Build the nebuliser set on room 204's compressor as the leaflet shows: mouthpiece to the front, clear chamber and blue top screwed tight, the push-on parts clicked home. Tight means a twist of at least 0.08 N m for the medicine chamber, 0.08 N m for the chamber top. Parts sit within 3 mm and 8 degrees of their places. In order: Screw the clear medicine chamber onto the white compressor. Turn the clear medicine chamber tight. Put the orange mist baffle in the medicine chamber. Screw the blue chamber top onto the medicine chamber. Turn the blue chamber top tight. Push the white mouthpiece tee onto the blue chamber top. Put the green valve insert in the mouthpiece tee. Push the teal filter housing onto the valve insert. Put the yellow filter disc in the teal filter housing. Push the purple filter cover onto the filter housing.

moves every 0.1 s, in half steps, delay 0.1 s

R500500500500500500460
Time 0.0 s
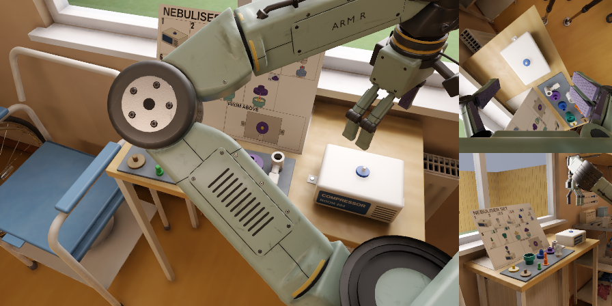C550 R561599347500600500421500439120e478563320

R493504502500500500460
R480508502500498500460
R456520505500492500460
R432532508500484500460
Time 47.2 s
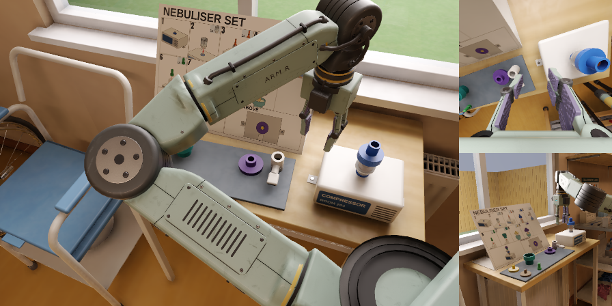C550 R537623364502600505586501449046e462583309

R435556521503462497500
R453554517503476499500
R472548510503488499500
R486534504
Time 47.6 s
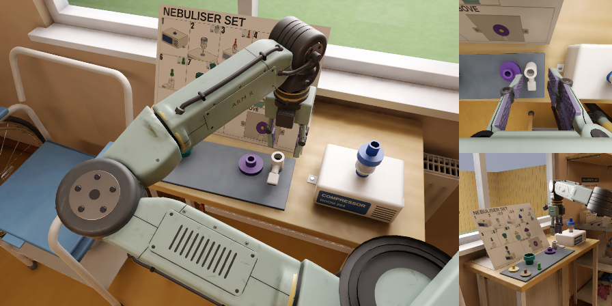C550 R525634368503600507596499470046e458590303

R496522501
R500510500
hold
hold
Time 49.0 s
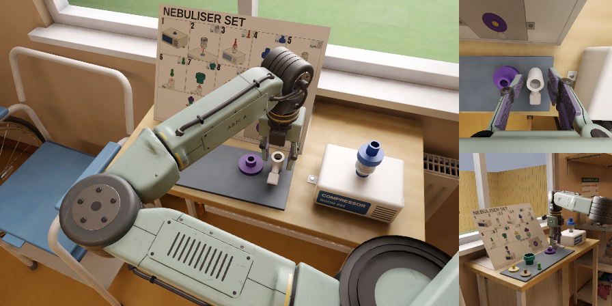C550 R524647369502600508596500471046e457595302

R501504498
hold
hold
R500500500500500500460
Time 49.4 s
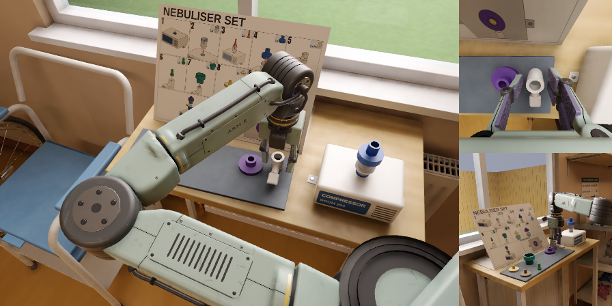C550 R524648369502600508596500471046e456596302

R500500500500500500460
R500500500500500500460
R500500500500500500460
hold
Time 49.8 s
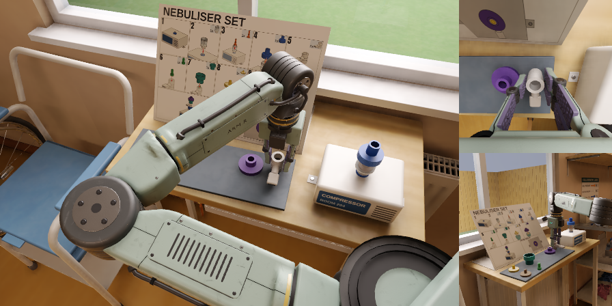C550 R524648369502600508596500471029e456596302

hold
hold
hold
hold
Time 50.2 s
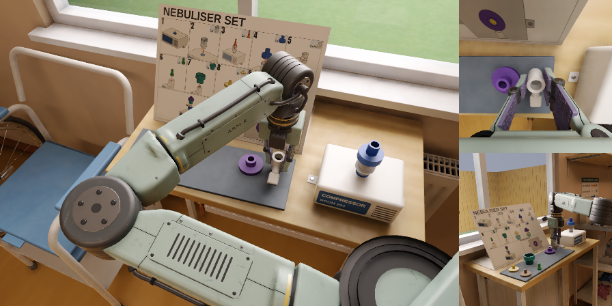C550 R524648369502600508596500471028e456596302

hold
R500488500
R500472500
R507448498
R519430493e512458510
R538418487497502501500e520446523
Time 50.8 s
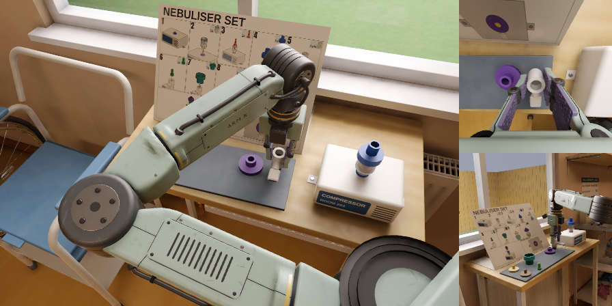C550 R525640368502600508596500471028e457591303

R554416481496502501500e528440532
R568422477495504503500e535442542
R577428474495504503500e540444546
R582434471495504503500e544444547
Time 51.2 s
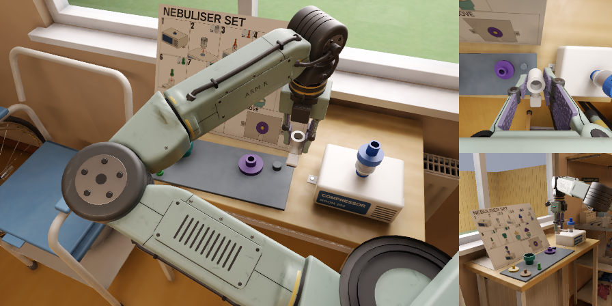C550 R534626365501600506595501470028e462582308

R582434471494502500500e549444545
R578438472494502500500e550448541
R578440472494502500500e553450538
R573448475496502501500e552454533
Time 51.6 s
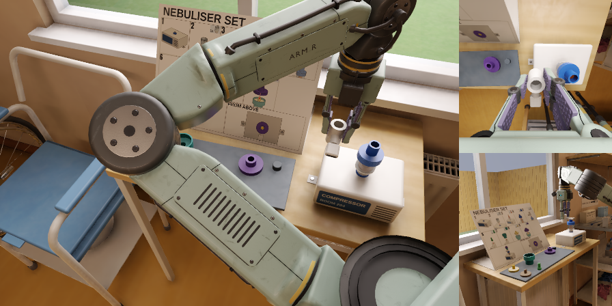C550 R551612359500600503595501468028e472570317

R568458477497502501500e548476540
R552482483498502499500e536504545
R538500487e524512537
R521512494
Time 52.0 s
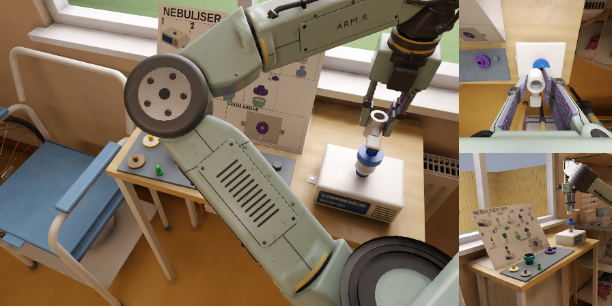C550 R565603354499600500594501466028e483565327

R508514496
R501510498
hold
hold
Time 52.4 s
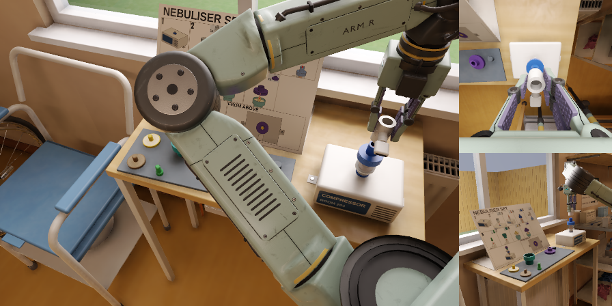C550 R567606353500600500594500466028e483566328

hold
hold
R499506502501500498500
R497512501502500494500
R497518501
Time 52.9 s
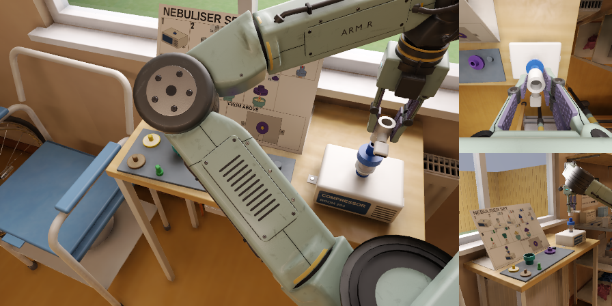C550 R567607353501600501594499466028e482568328

R497516501
R500514500
R500512500
R500510500
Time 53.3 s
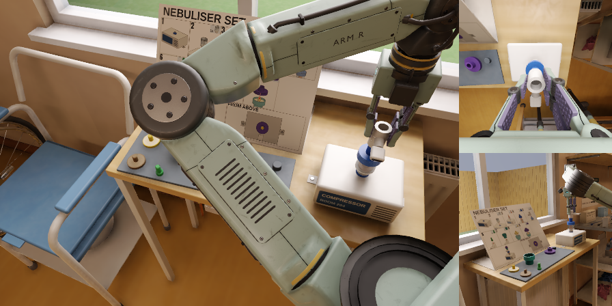C550 R567610353502600501594498466028e481570328

R500508500
R500504500
hold
hold
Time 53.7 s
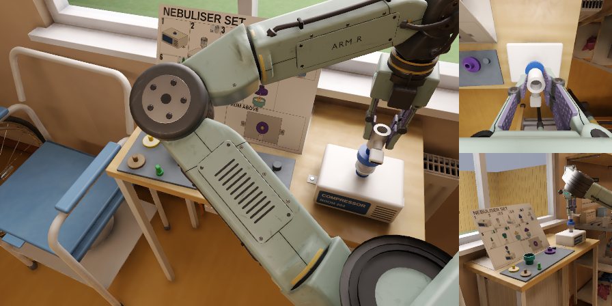C550 R567611353502600501594498466028e481570328

R500506500
R500512500
R500516500e499502497
R500514500
R500514500
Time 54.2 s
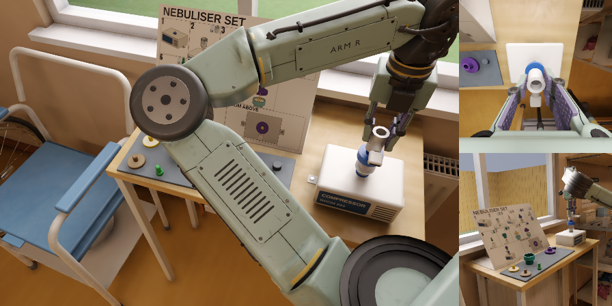C550 R567614353502600501594498466028e480571328

R500516500
R500522500
R500526500
R500526500
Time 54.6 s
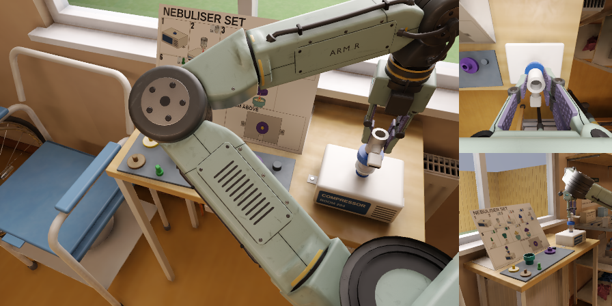C550 R567614353502600501594498466028e480571328

hold
hold
R500516500
R500508500
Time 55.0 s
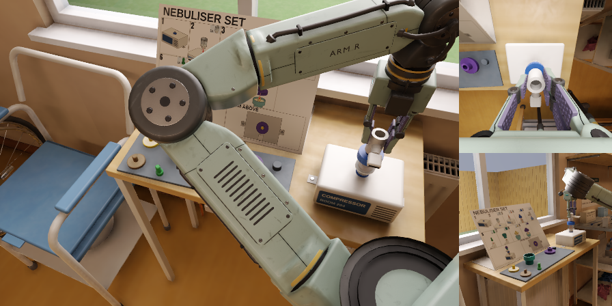C550 R567614353502600502594499466028e480571328

R500502500
R500496500
hold
hold
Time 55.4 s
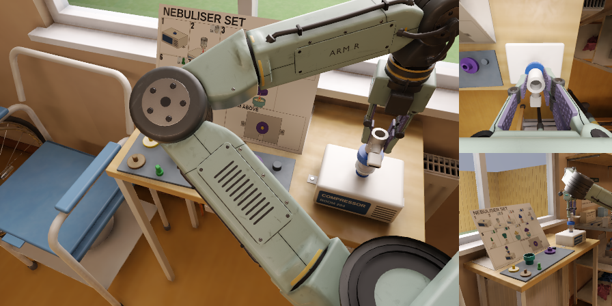C550 R567614353502600501594498466028e480572328

hold
R500496500498500499515
Re501492496
hold
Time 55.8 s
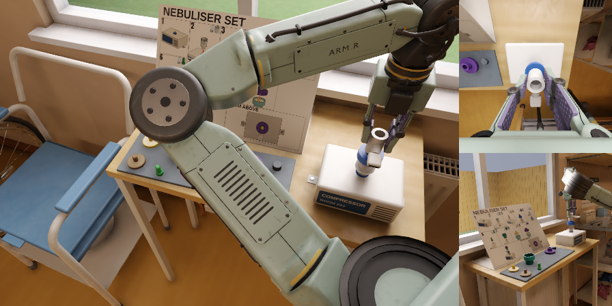C550 R567613353503600500594498466035e480571328

hold
hold
hold
R501492498
R501478498
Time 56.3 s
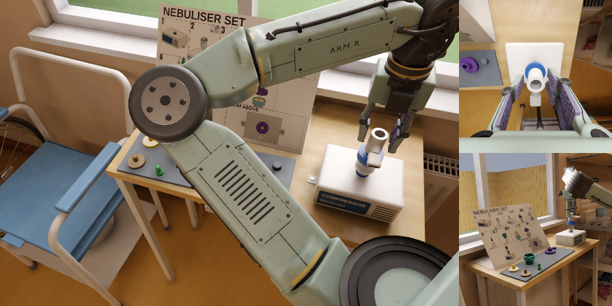C550 R567613353502600500594498466043e480571328

R500460500502500501487
R497440501
R480442502e498478485
R450462505499496502500e474494469
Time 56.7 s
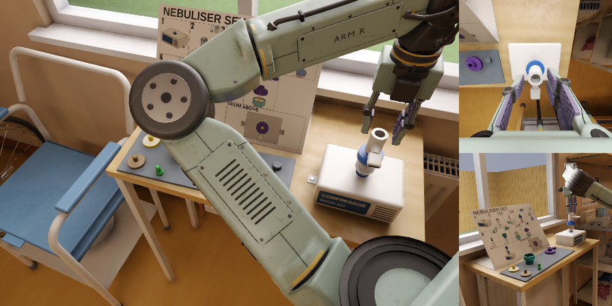C550 R566604353502600501594498466036e481567327

R417494510497492501500e451518455
R397518514498488499500e437540447
R391532514500486500500e435548440
R387536513499484502500e439530422
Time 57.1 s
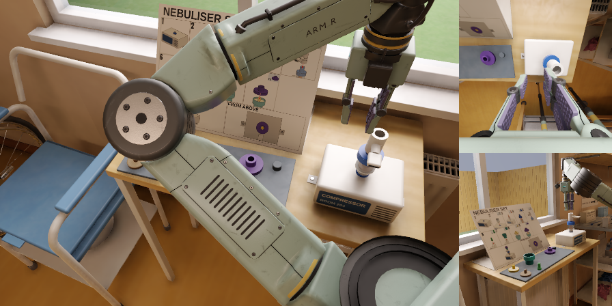C550 R549603356503600500596498472030e469574316

R389536511499484502500e449514415
R387538513499484502500e456514415
R389538511499484502500e466504414
R387538513499484502500e471508420
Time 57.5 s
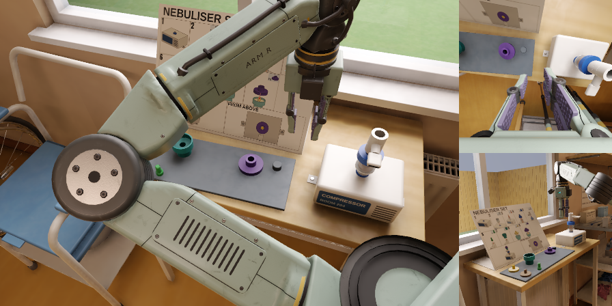C550 R526611358502600500598498483030e460577298

R391536512501484503500e476518436
R389538513501484503500e477532447
R389538513499484502500e481534454
R391536514499486502500e485532462
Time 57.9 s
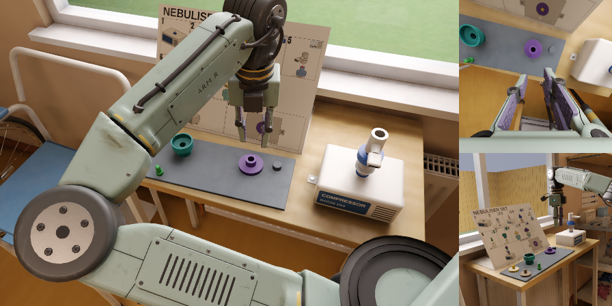C550 R503619361501600500600499494030e455582286

R386538515501484503500e487530462
R389538513501484503500e491524470
R389538513501484503500
R391536514501484503500
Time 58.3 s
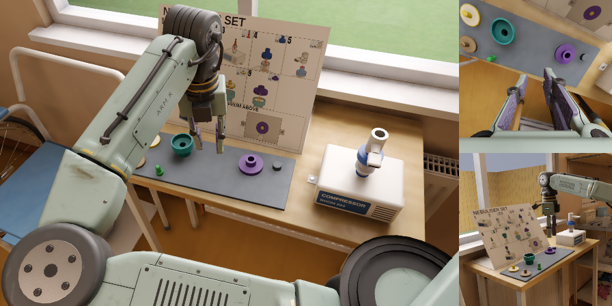C550 R480627363501600500600499505030e452588279

R391538514501484503500
R403540514499488502500e497518497
R423542511499490502500e498512499
R443544509
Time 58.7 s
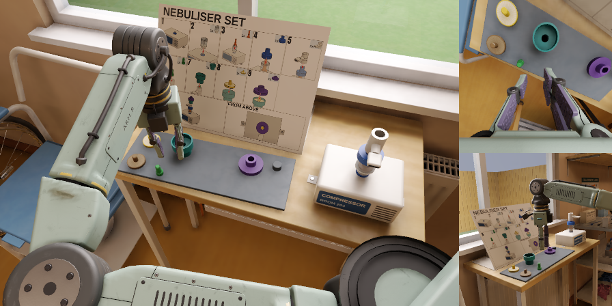C550 R459635366501600500599499515030e451593278

R467538506501498503500
R486528504
R497516501
hold
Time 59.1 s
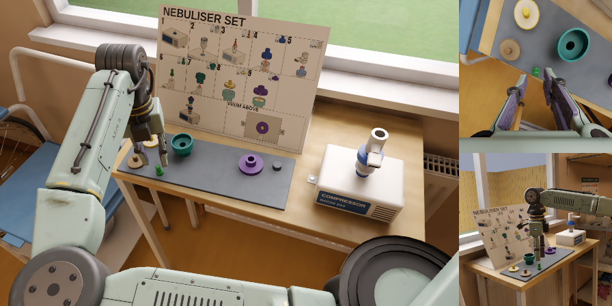C550 R452642367500600500599500517030e451596278

R502502501
hold
hold
hold
R500510500
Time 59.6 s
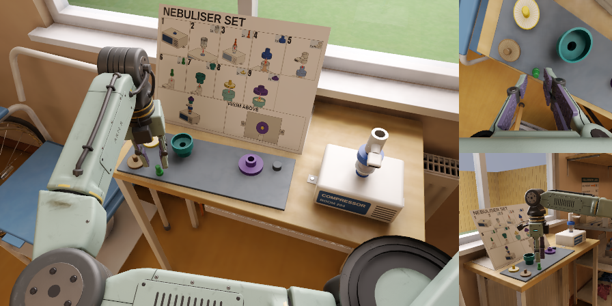C550 R453642367500600500599500517030e451596278

R502518501
R502526501
R499524502
R500518500
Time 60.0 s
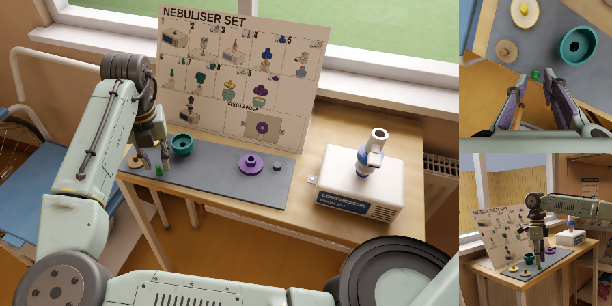C550 R453647367499600500599501517030e451599278

R500512500
hold
hold
R500500500500500500470
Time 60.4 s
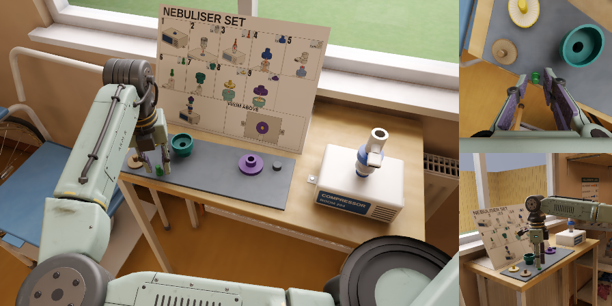C550 R453648367500600500599500517030e451600278

hold
hold
hold
hold
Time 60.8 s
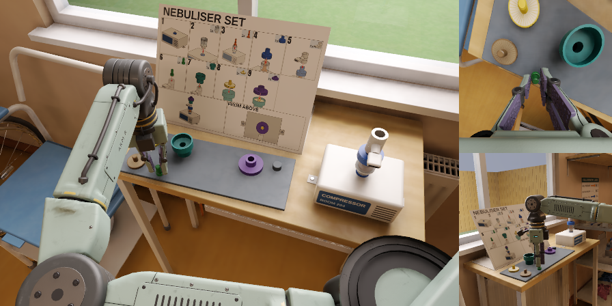C550 R453649367500600500599500517011e451600278

hold
hold
hold
hold
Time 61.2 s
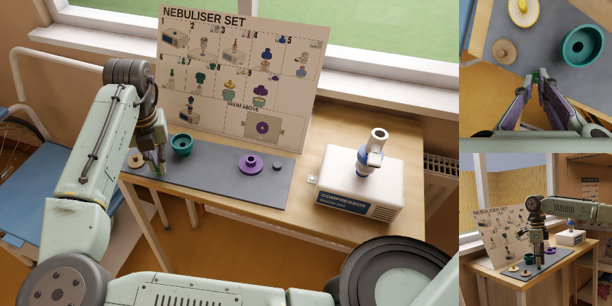C550 R453648367500600500599500517009e451600278

hold
R500488500
R504472499
R520450498e503468503
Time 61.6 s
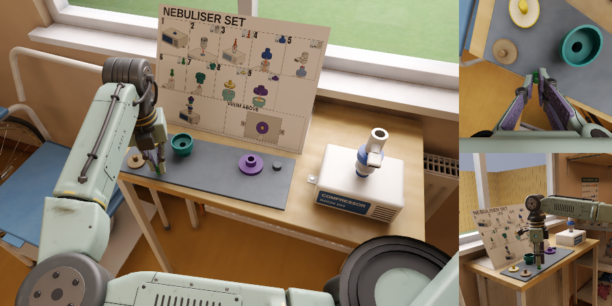C550 R453646367500600500599500517009e451599278

R542436494e504458499
R566434491
R585440491
R595452490
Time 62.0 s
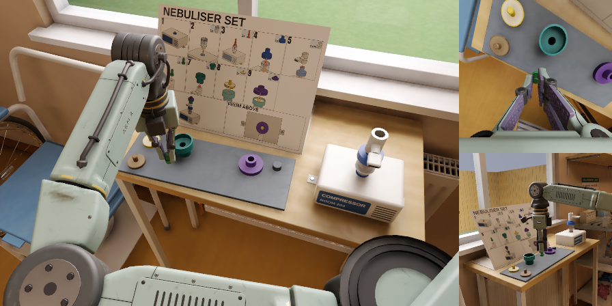C550 R465633365499600500598501517009e452591278

R602458488e510450507
R602462488e517432507
R605462487e517440514
R604464489e514460521
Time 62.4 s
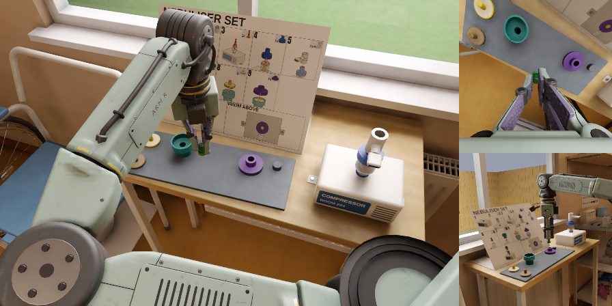C550 R486625363499600500599501517009e454580280

R606462489e516464530
R607462487e517470539
R605462487e517478545
R604462489
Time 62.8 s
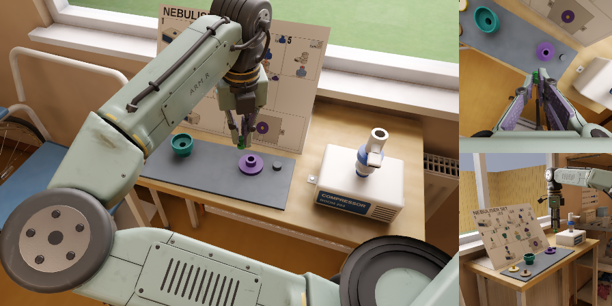C550 R507617360499600500599501517009e458574287

R604462489
R607462487e533454548
R607462487e538456552
R604462489e537472562
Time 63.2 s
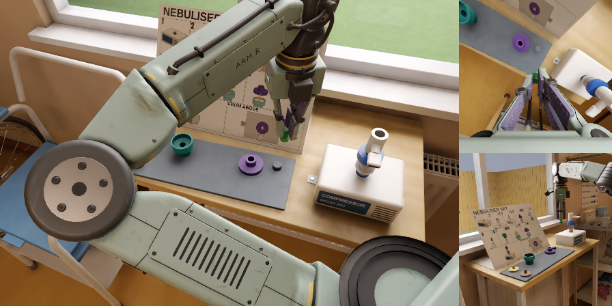C550 R526610358499600500599501517009e462568295

R602462490e537494581
R602462490e544492581
R600464489e551494583
R594466488e556486570
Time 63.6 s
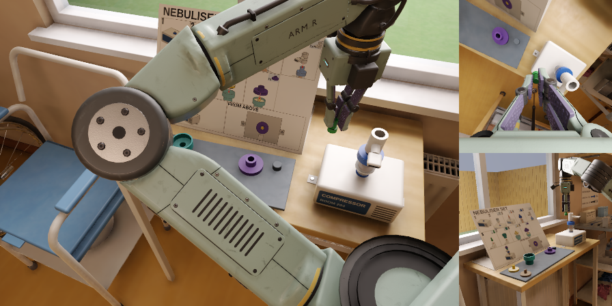C550 R550601355499600500599501517009e474563314

R587470490e555490565
R569482492e547500557
R554494494e537504543
R530508497
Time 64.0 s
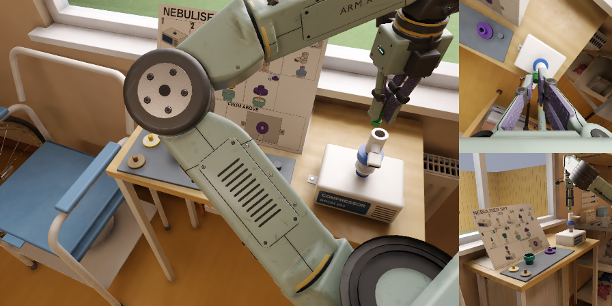C550 R564597353499600500599501517009e482562324

R513512500
R502510501
R500504500
hold
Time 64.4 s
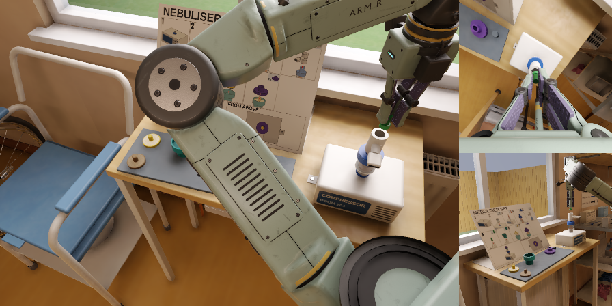C550 R567599353500600500599500517009e485563327

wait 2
R498508499499500502500
R498518499497500503500
R498526499
R500528500
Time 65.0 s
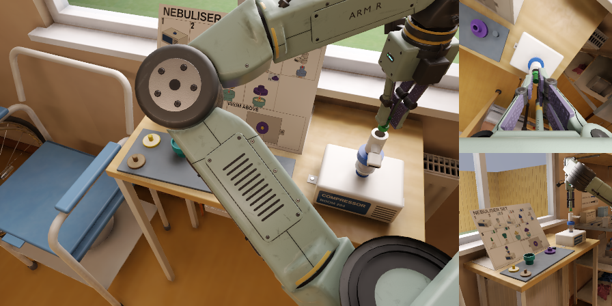C550 R567601353498600499598502517009e485564327

R500528500
R500524500
R500518500e496502499
R500510500
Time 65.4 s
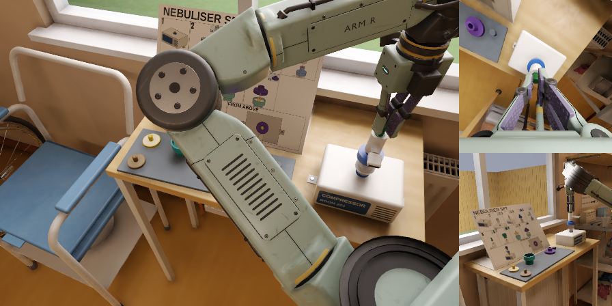C550 R567606353498600498599502517009e484566328

R500504500
hold
hold
R500500500498500499516
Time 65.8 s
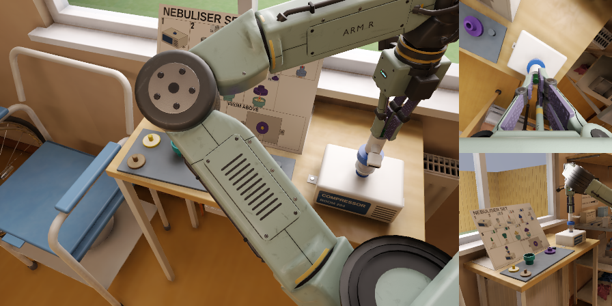C550 R567607353498600498598502517009e483566328

hold
hold
hold
hold
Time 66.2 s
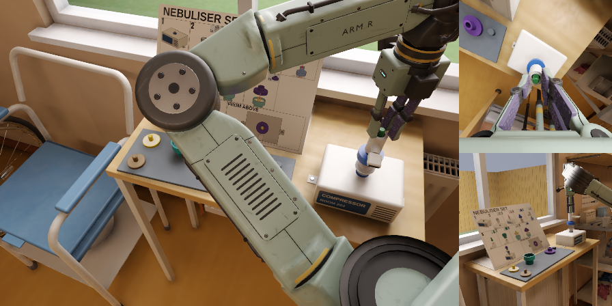C550 R567607353499600498599502517025e483566328

hold
R500498500
R500486500
R498470499500500500540
R491450503502500501540
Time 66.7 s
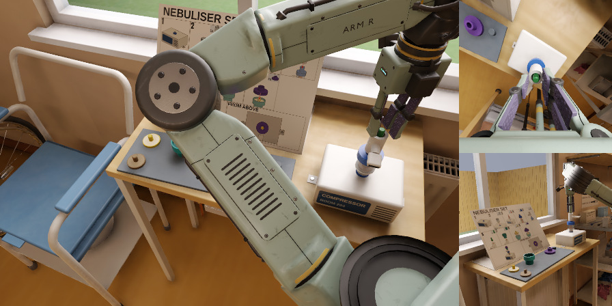C550 R567604353499600498599502517025e484565328

R477442507500500500540e499480483
R447460515500500500540
R417490524
R398518531e441544462
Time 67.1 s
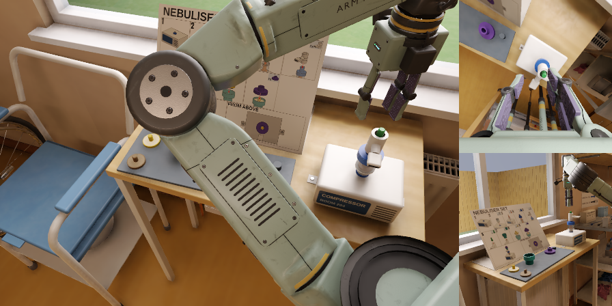C550 R559596355499600498599502517049e482563325

R396534532e441542454
R394542532e444526438
R394544532e450524438
R394544532502500501500e457516436
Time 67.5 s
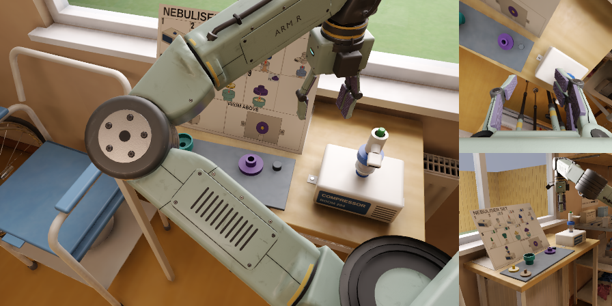C550 R538603362499600498599501517069e470571315

R396544532e463514438
R396542530e468520448
R394542532e471528457
R398542531e480510456
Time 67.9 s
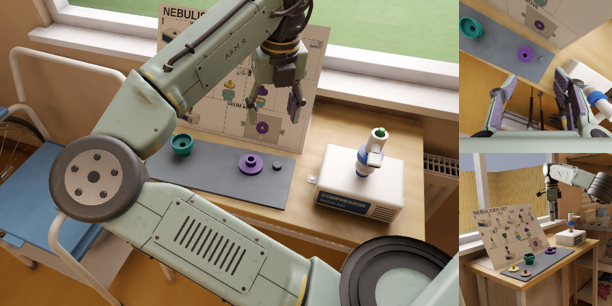C550 R513613369499600498599501517069e461577302

R396544532e483508459
R394542532502500501500e484518470
R396542532e483530480
R398542531502500501500e487530488
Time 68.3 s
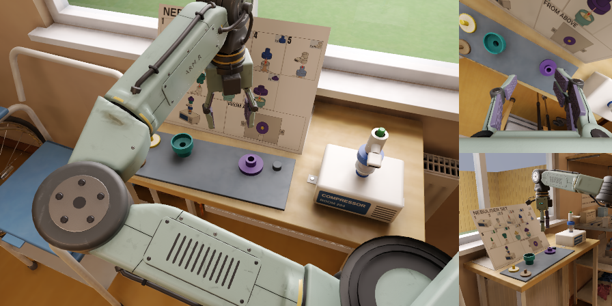C550 R492622376500600499599500517069e457581295

R398544531
R405544529
R414546527
R436546522e496524501
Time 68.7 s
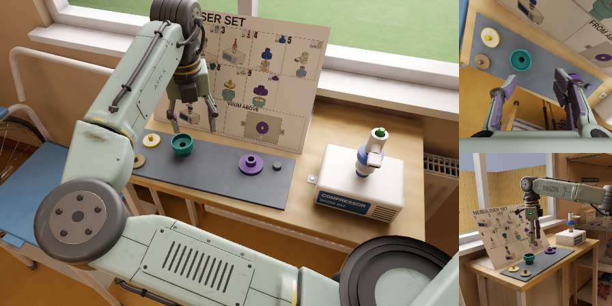C550 R472631382500600499599500517069e455588295

R460546515e496520499
R481534509
R492524504502500501500
R499512502
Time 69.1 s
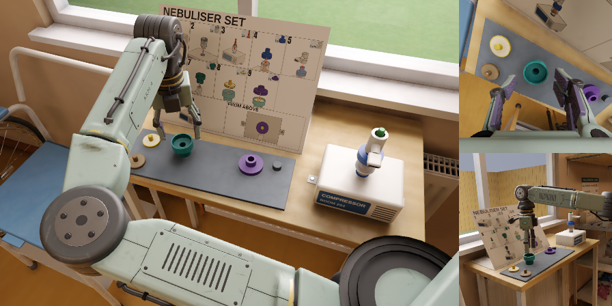C550 R466639384500600499599500517069e455591295

hold
hold
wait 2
R502506501
R502514501
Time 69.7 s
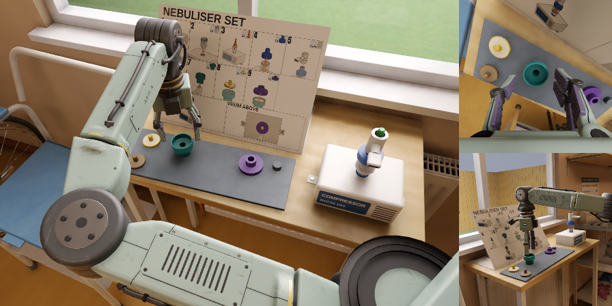C550 R466639384499600500599501517069e455592295

R501524503
R501526503
R501526503
R500520500502500501500
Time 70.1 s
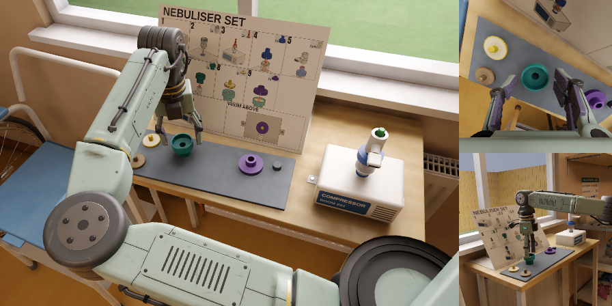C550 R466645384499600500599501517069e454595295

R500514500
R500508500
R500504500
hold
